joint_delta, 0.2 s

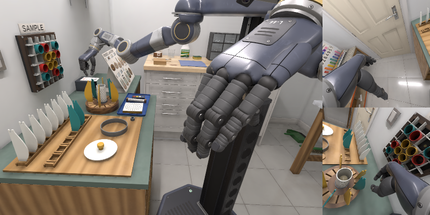R joints 52 70 42 34 1 -103 -89, 439 -632 186, 2 9 -100, 92 40 5, 6, tips 15 32 124, 15 62 126, 6 44 74, -10 40 66, -21 39 60. L joints 86 79 -49 127 83 -99 33, 361 310 359, 0 0 -100, -100 0 0, 96, tips 15 12 123, 21 -106 124, 4 -106 125, -13 -107 122, -28 -104 102. Torso joints 651. Base. Camera 537 449 485, -43 -79 -44, -89 46 5

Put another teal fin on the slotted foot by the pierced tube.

R432469490612514424486499t500500500i500500500m500500500r500500500l500500500 L499500499499499500500500 B500500500
